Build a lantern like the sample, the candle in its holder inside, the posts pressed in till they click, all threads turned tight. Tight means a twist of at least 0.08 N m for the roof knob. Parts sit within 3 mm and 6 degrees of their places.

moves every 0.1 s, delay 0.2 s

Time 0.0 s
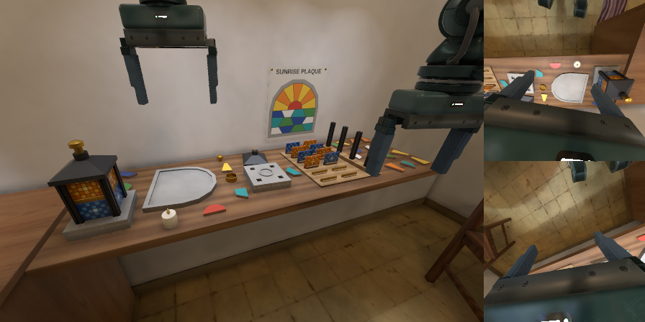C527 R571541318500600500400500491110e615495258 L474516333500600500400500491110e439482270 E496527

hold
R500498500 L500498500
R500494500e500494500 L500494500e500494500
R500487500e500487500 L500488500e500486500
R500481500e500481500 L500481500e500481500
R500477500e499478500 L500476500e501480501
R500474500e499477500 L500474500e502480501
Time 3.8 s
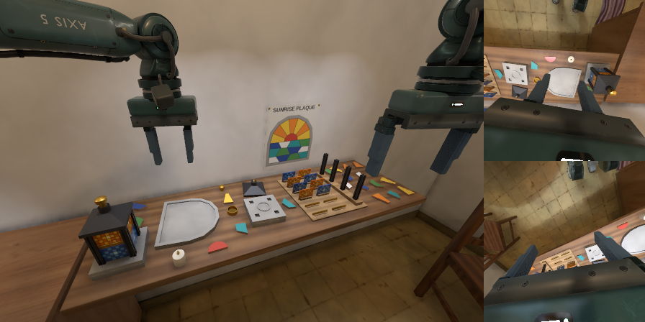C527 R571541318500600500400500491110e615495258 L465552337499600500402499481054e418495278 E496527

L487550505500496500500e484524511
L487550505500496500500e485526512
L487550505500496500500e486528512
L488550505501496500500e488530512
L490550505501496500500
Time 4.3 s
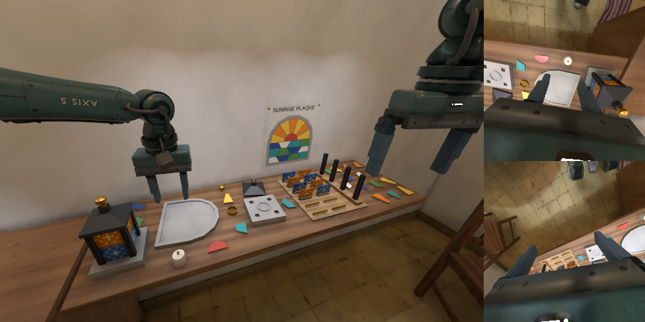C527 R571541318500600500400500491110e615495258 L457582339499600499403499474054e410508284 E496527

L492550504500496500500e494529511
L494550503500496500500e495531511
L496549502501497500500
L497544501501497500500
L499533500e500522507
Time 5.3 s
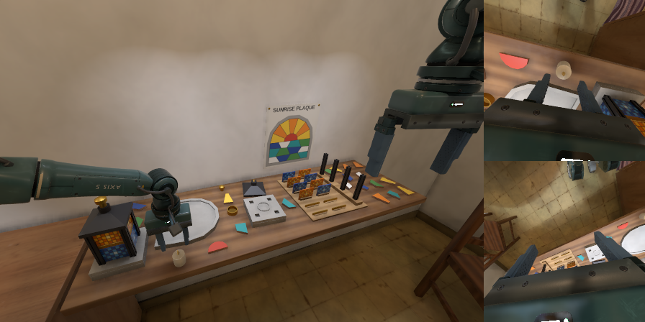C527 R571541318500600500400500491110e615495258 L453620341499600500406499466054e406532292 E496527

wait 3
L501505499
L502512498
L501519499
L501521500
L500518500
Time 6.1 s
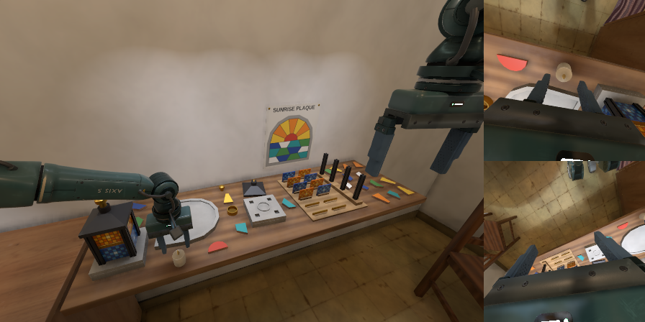C527 R571541318500600500400500491110e615495258 L453625340499600500406499466054e407534293 E496527

L500513500
L500507500
L500504500
hold
hold
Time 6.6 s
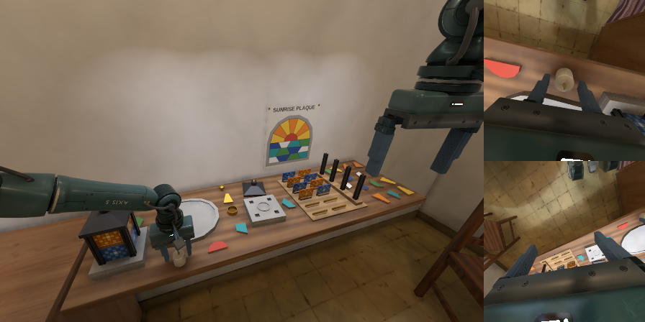C527 R571541318500600500400500491110e615495258 L453631340499600500406500466054e408538294 E496527

L500500500500500500460
L500500500500500500460
L500500500500500500460
L500500500500500500460
L500500500500500500465
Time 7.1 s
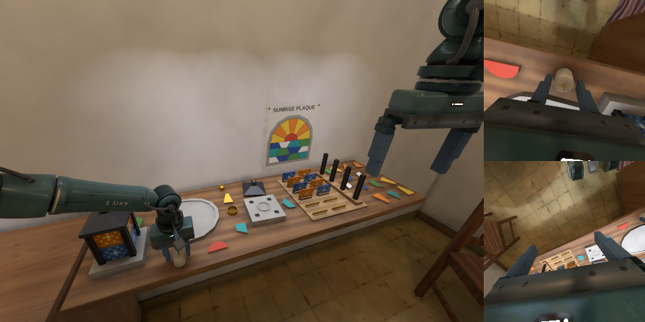C527 R571541318500600500400500491110e615495258 L453631341499600500406500466038e408538294 E496527

hold
hold
hold
L500493500
L500484500
L500474500
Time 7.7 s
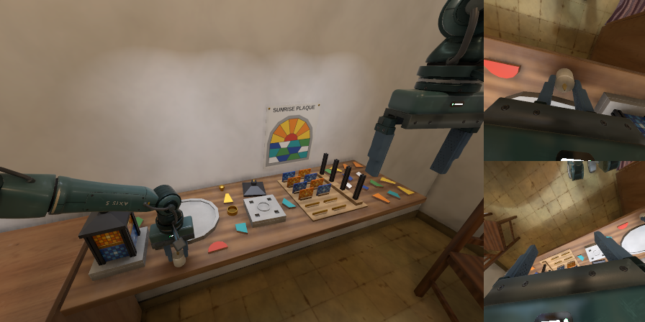C527 R571541318500600500400500491110e615495258 L453629341499600500406499466034e408538294 E496527

L500466499
L500459500e496477493
L500457500e497476492
L500459500
L500464499
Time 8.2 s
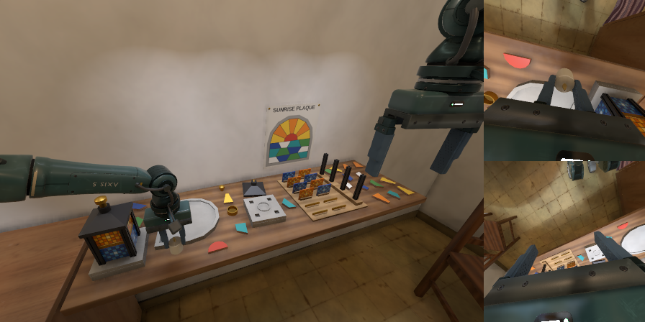C527 R571541318500600500400500491110e615495258 L453612341500600500406500466034e405528290 E496527

L500473499
L500483500
L500492500
hold
hold
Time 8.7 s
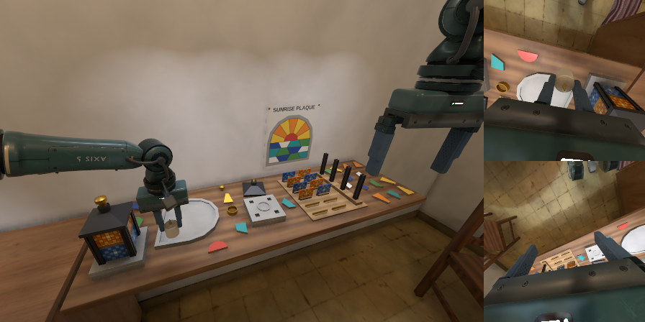C527 R571540318500600500400500491110e615495258 L453599340499600500406499466034e404522288 E496527

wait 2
B502498500
B504495500
B505492500
L501500501 B507489499
B509486499
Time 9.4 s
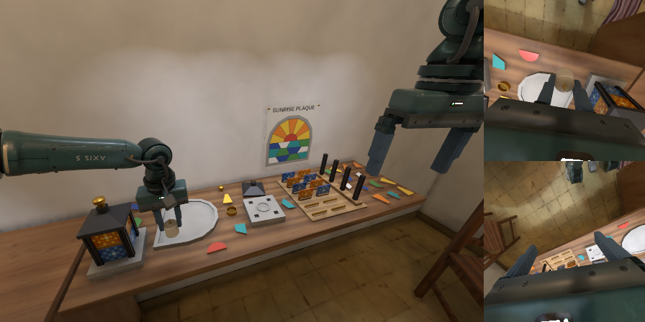C527 R571540318500600500400500491110e614495258 L453599340500600500406500466034e404522287 E496527

B511484499
B513482500
B514479499
B516477499
B517475499
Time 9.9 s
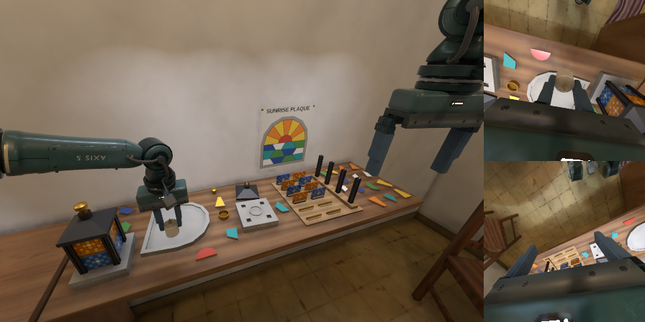C527 R571540318500600500400500491110e615495258 L453599340500600500406500466034e405522288 E496527

B519473499
B520470499
B521469499
B522467498
B523466498
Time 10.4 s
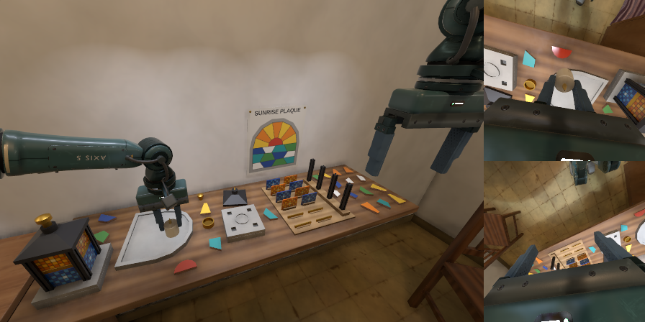C527 R571540318500600500400500491110e613495257 L453599340499600500406499466034e403522286 E496527

B525464498
B526463499
B526462499
B526461498
B527460498
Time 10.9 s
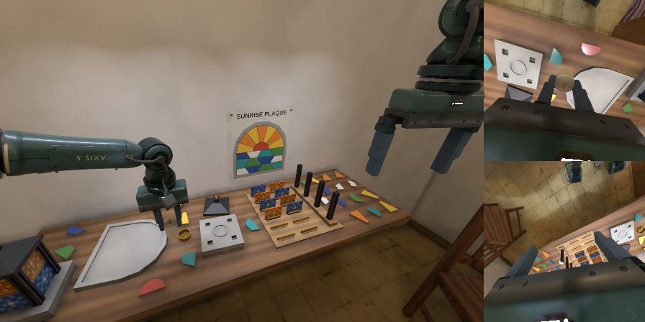C527 R571540318500600500400500491110e615495258 L453599340499600500406499466034e404522287 E496527

B528460498
B528459499
B528459498
B528459498
B527460498
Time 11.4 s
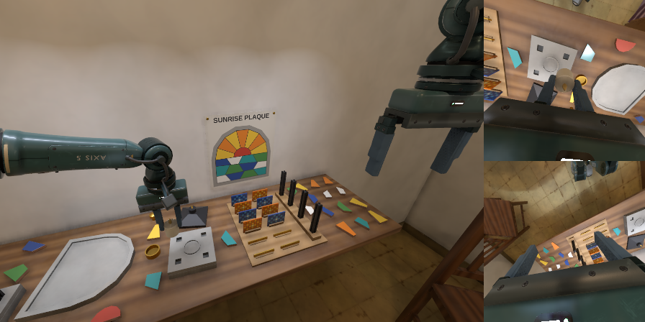C527 R571540318500600500400500491110e613495256 L453599340499600500406499466034e402522286 E496527

B527460499
B527460499
B527461498
B526462498
B525463498
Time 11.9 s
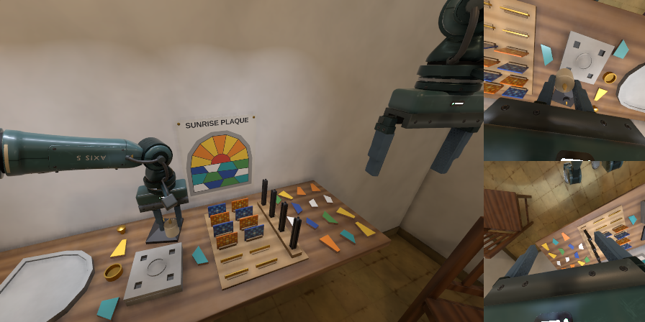C527 R571540318500600500400500491110e613495256 L453599340499600500406499466034e402522286 E496527

B524464499
B523466499
B523468499
B521469498
B520471498
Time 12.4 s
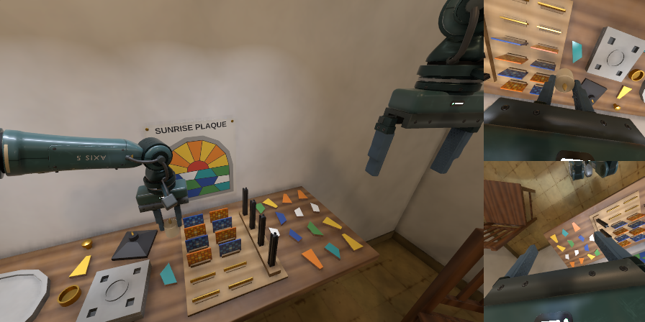C527 R571540318500600500400500491110e615495258 L453599340499600500406499466034e404522288 E496527

B518473499
B517475499
B516477499
B514480499
B512482499
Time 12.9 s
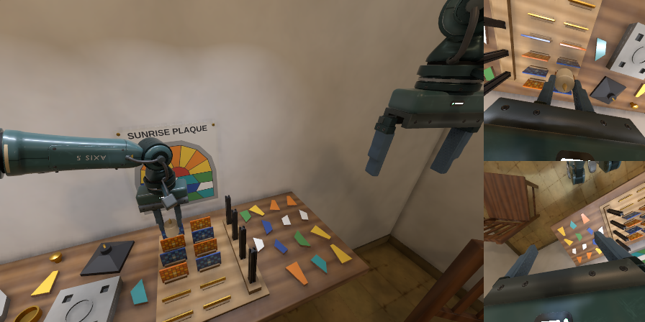C527 R571540318500600500400500491110e615495258 L453599340499600500406499466034e404522288 E496527

B510485499
B509487500
B507490500
B505493500
B503496500
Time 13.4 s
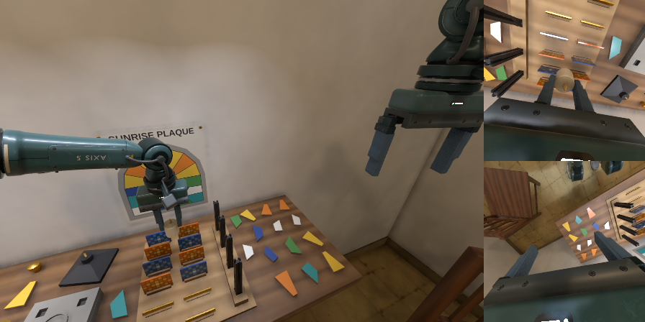C527 R571540318500600500400500491110e614495258 L453599340499600500406499466034e404522287 E496527

B502498500
hold
hold
hold
L493501496500498500500
L484504491500495500500
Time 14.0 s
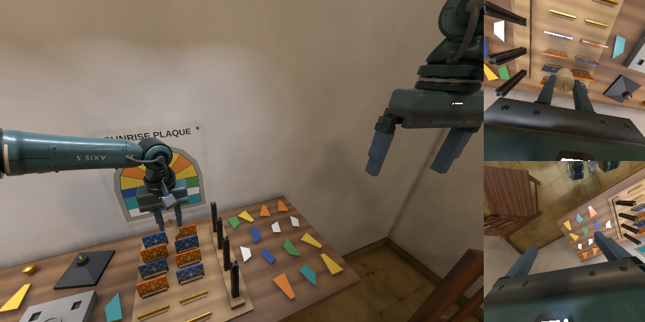C527 R571540318500600500400500491110e615495258 L453599340499600500406499466034e404522288 E496527

L471506486500491500500
L463508481500487500500
L458509478500485500500
L456510477500485500500e465512468
L454510477500485500500e466514465
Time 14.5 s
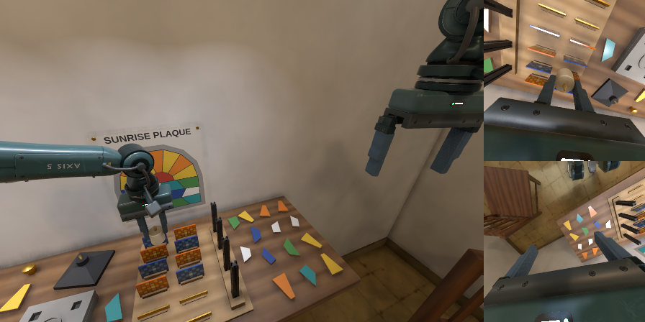C527 R571540318500600500400500491110e615495258 L440602333499600500413500452034e392524277 E496527

L454510477499485500500e468520464
L455510477499486500500e471521462
L455511477500485500500
L455510477500485501500
L455509477500485501500e482519459
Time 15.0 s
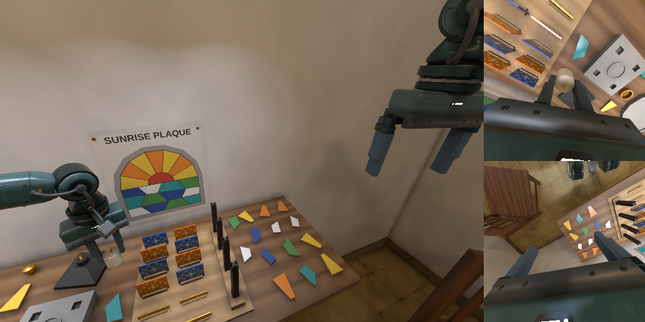C527 R571540318500600500400500491110e615495258 L416607321500600500429500430034e376533257 E496527

L454510476500485500500
L454510477500485500500
L455510477499485500500
L455510477499485500500
L455510477500485500500
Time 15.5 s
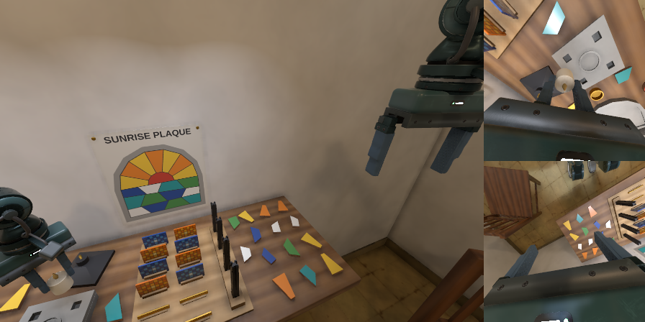C527 R571540318500600500400500491110e615495258 L389613306500600500454500411034e369543236 E496527

L455510477500485501500
L457510478500486501500
L462510481500488500500
L475512487500491500500
L488513494500495501500
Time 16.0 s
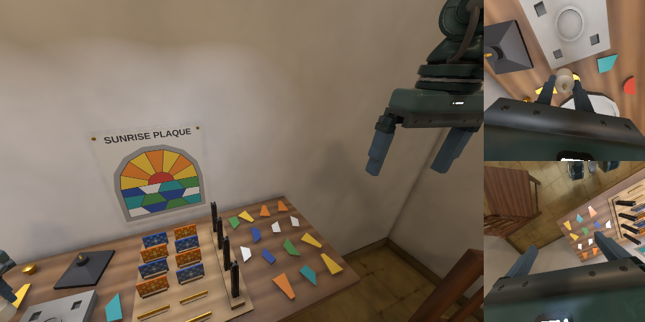C527 R571540318500600500400500491110e615495258 L367618294500600500479500402034e369548220 E496527

L497511499
L500507500
L500504501
hold
hold
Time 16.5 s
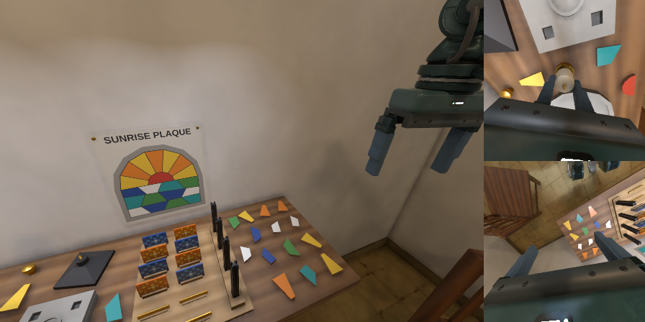C527 R571540318500600500400500491110e615495258 L364623292499600500483500401034e369549220 E496527

hold
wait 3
L500504499
L500508499
L500509499
L501507500
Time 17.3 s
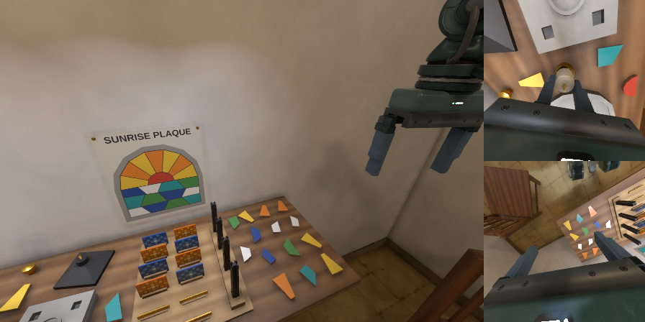C527 R571540318500600500400500491110e615495258 L364625292499600500483500401034e369549220 E496527

L501506500
L500505500
hold
hold
L500500500
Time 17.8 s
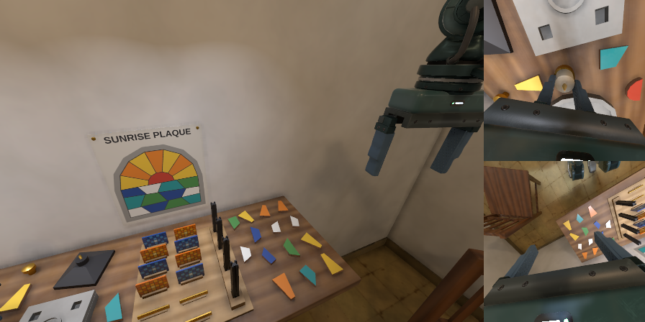C527 R571540318500600500400500491110e615495258 L364628292499600500483500401034e368548221 E496527

hold
hold
L500503500
L500505500
L500506500
L500505500
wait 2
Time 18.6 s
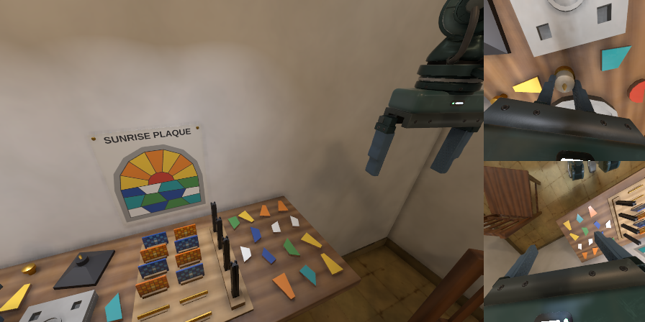C527 R571540318500600500400500491110e615495258 L364630292499600500483500402034e368548222 E496527

hold
L500500500
hold
hold
hold
L500501500500500500526
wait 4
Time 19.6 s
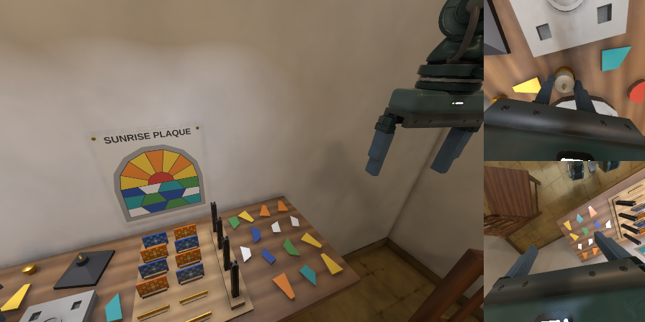C527 R571540318500600500400500491110e615495258 L364630292499600500483500402047e368548222 E496527

hold
hold
hold
L500491500
L500481500
L500470500500498500500
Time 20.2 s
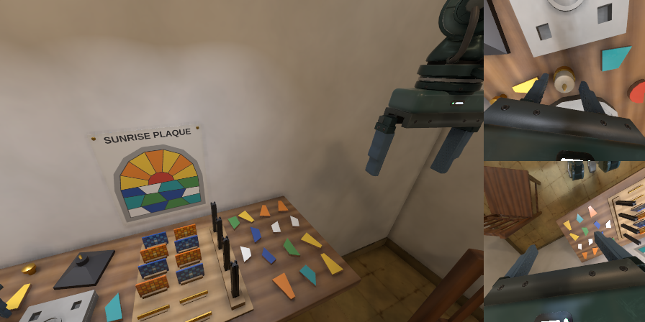C527 R571540318500600500400500491110e615495258 L364629292499600500483500401060e368548222 E496527

L500465499500497500500
L500479500500497500500
L500498500
L500507500
L500506500
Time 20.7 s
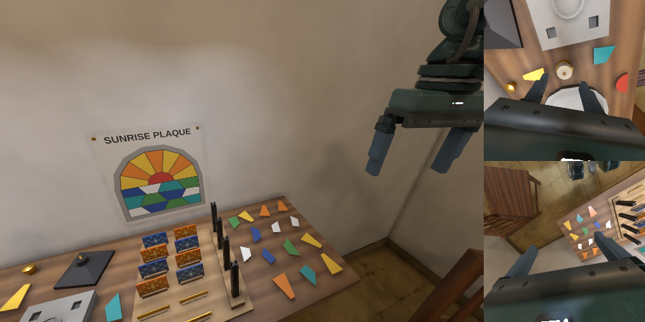C527 R571540318500600500400500491110e615495258 L364618292499600500486500401060e369549218 E496527

hold
hold
L500501500
hold
hold
hold
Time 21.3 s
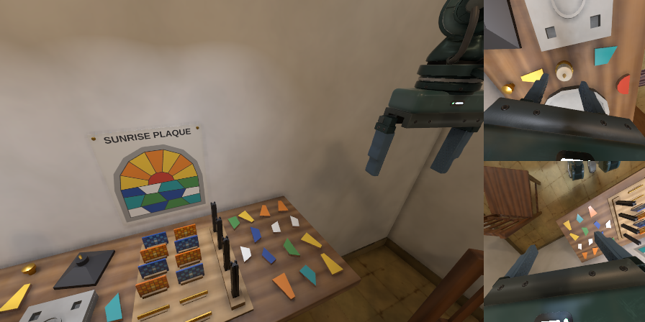C527 R571540318500600500400500491110e615495258 L364619292499600500486500401060e369549219 E496527

L500507500
L500516500
L500525500
L500530500
L500526500
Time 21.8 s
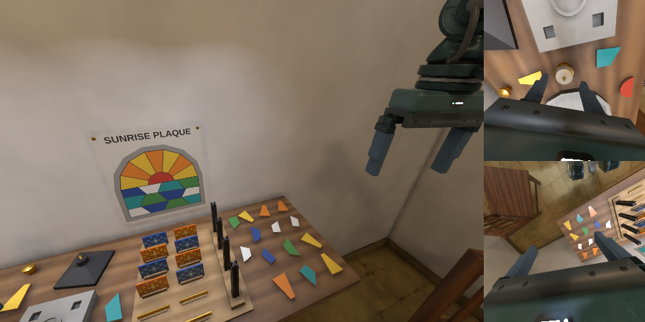C527 R571540318500600500400500491110e615495258 L364625292499600500486500401060e369548220 E496527

L500518500
L500510500
L500505500
hold
L500500500
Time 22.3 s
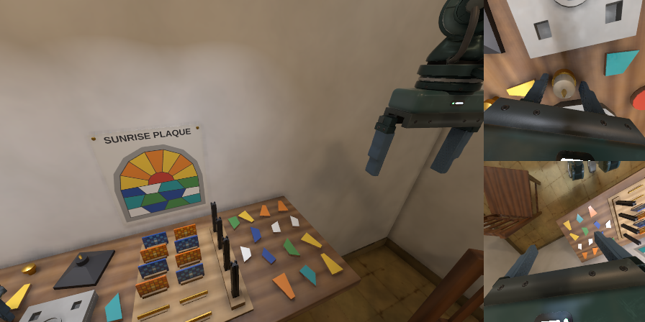C527 R571540318500600500400500491110e615495258 L364634292499600500486500401060e368548224 E496527

L500500500500500500460
L500500500500500500460
L500500500500500500460
L500500500500500500460
L500500500500500500490
